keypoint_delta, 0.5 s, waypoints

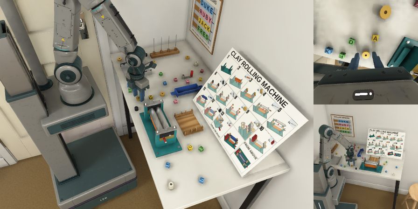R -86 770 806, 0 100 0, 67 0 -74, 39. Camera 796, 0 72 70, 100 0 0

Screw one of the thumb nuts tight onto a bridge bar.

R500510500501499500501499500
